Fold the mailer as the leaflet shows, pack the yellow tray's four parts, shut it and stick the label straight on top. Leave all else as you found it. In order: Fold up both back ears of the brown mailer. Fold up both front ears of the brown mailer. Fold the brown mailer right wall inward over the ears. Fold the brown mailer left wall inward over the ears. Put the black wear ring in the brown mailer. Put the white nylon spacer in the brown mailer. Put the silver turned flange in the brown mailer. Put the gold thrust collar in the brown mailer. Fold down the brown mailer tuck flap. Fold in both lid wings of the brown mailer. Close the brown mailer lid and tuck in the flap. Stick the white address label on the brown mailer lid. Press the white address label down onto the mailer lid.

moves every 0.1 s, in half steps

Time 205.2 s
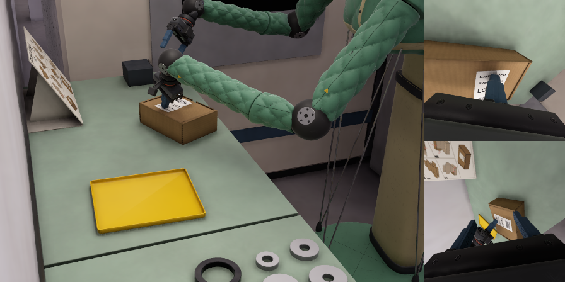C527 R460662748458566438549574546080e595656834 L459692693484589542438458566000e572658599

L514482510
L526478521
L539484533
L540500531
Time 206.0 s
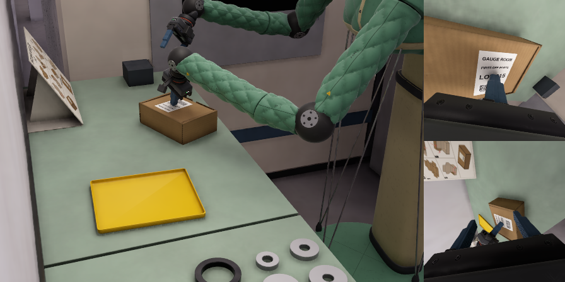C527 R460662748458566438549574546080e595656834 L467692700484589542437458566000e575661601

hold
L506496501
L511480507
L522474518e492496506
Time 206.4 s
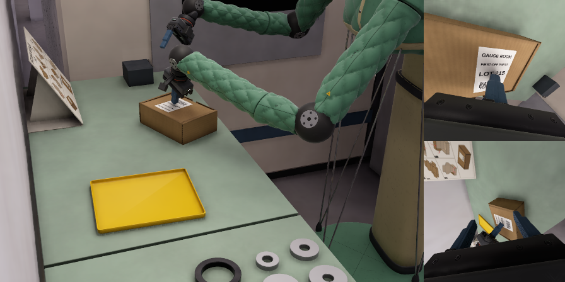C527 R460663748458566438549574546080e595656834 L468690701484589542437458566000e575661601

L538484530
L538502530
L522512518
L509514504
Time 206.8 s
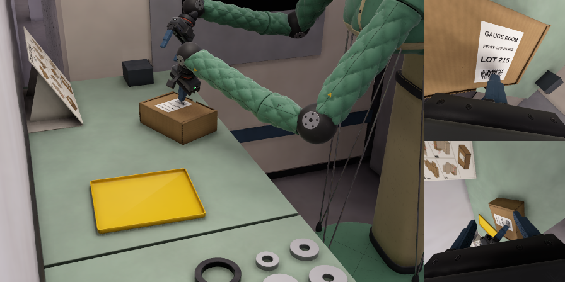C527 R460662748458566438549574546080e595656834 L474691707484589542437458566000e577663602

L502514499
L500508498
hold
hold
hold
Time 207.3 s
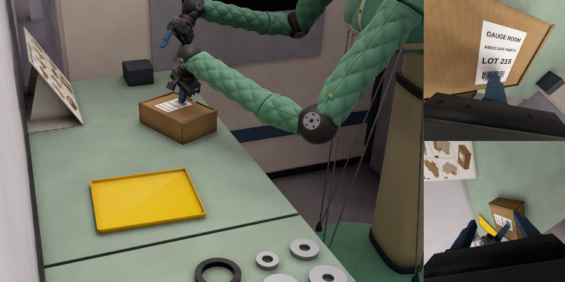C527 R460662748458566438549574546080e595656834 L474692707484589542438458566000e577663602

L512466487500500500510
L525432473500500500522
L540422457
L554432444502500500522e516492444
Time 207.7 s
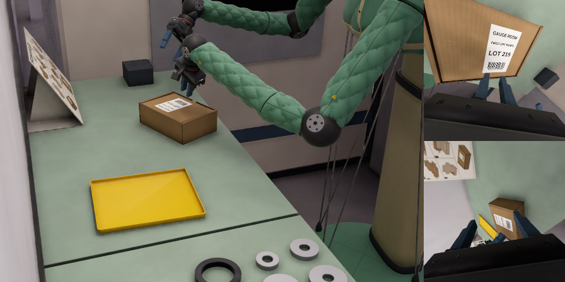C527 R460663748458566438549574546080e595656834 L479680700484589542437458566032e579663597

L563444433
L568450427500500500520
L571454425
L568454427500502498519
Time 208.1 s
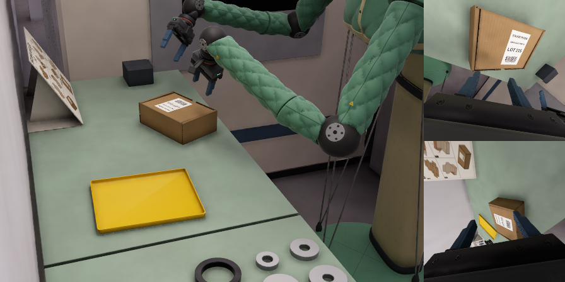C527 R460662748458566438549574546080e595656834 L494670685483589542438457566072e588662581

L569454425
L565458430
L545472454500500500500
hold
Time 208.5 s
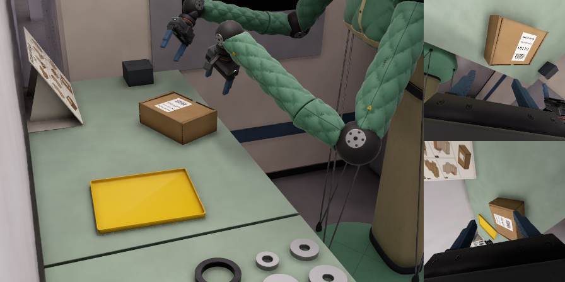C527 R460662748458566438549574546080e595656834 L505663674484589543438457566080e598660569

hold
hold
hold
hold
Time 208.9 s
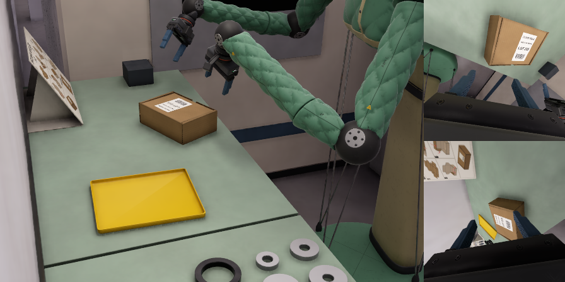C527 R460663748458566438549574546080e595656834 L504663674484589542438458566080e597660569

hold
hold
hold
hold
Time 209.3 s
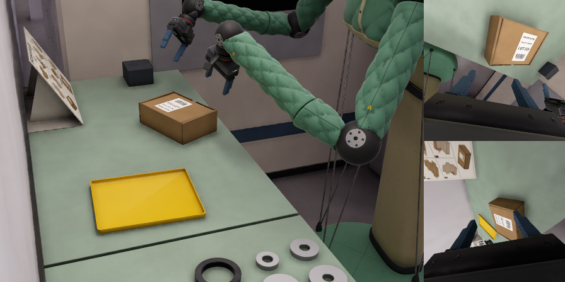C527 R460662748458566438549574546080e595656834 L504663674484589542438457566080e598660569

hold
hold
hold
hold
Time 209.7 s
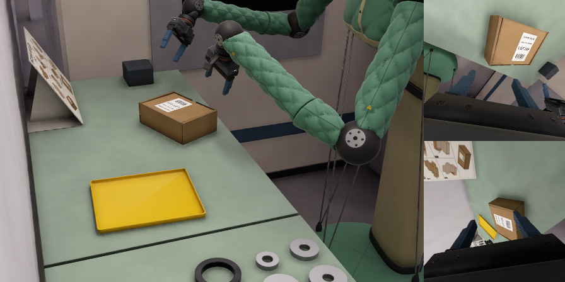C527 R460662748458566438549574546080e595656834 L504663674484589542438457566080e597660569

hold
hold
hold
hold
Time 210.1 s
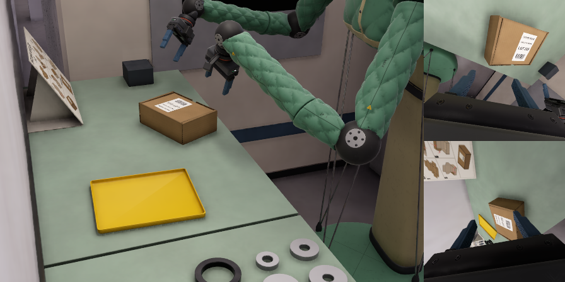C527 R460662748458566438549574546080e595656834 L504663674484589542438457566080e598660569

done
